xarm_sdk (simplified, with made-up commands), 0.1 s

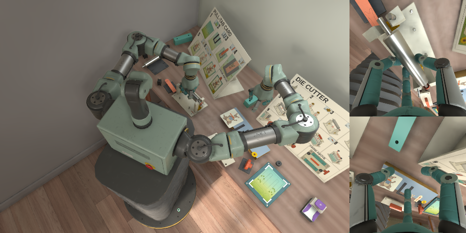R 498 -367 130, 0 0 -100, -51 -86 0, 66, tips 0 -41 146, 36 21 147, -35 20 147. L 431 -13 85, -1 -1 -100, 90 -44 0, 26, tips 0 25 147, 13 -13 144, -14 -13 144. Base. Camera -246 -273 1110, 43 23 -87, 45 -89 -1
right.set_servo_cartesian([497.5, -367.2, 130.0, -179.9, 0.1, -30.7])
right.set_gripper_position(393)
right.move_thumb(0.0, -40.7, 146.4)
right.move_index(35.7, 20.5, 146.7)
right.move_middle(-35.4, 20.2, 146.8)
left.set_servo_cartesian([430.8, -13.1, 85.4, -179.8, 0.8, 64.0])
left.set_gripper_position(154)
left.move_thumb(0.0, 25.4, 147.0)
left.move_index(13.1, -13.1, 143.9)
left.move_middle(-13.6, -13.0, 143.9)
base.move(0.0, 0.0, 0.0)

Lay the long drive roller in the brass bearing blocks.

right.set_servo_cartesian([497.3, -367.2, 130.2, -179.9, 0.1, -30.7])
right.set_gripper_position(395)
right.move_thumb(0.0, -40.8, 146.4)
right.move_index(35.8, 20.5, 146.7)
right.move_middle(-35.4, 21.0, 146.7)
left.set_servo_cartesian([430.3, -12.5, 54.1, -179.9, 0.8, 64.0])
left.set_gripper_position(68)
left.move_thumb(0.0, 2.0, 136.0)
left.move_index(-4.1, 2.4, 131.6)
left.move_middle(3.4, 2.3, 131.9)
base.move(0.2, 0.2, 0.0)
